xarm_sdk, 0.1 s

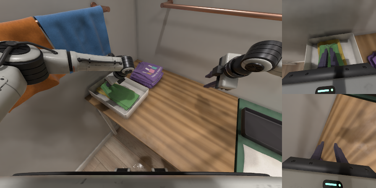R 521 -353 939, 55 -15 -82, -80 22 -57, 44. L 597 210 846, 32 57 -76, 84 -54 -5, 10. Base. Head 0 50. Camera 147 0 1280, 64 0 -77, 0 -100 0
right.set_servo_cartesian([521.4, -352.7, 939.1, -145.5, -0.2, -105.3])
right.set_gripper_position(289)
left.set_servo_cartesian([597.0, 209.6, 845.7, -176.1, -40.5, 54.8])
left.set_gripper_position(69)
base.move(0.0, 0.0, 0.0)
head.move(0.1, 50.0)

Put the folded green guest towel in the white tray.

right.set_servo_cartesian([521.4, -352.6, 939.2, -145.5, -0.2, -105.3])
left.set_servo_cartesian([597.8, 212.0, 836.7, -176.9, -40.5, 54.9])
left.set_gripper_position(35)
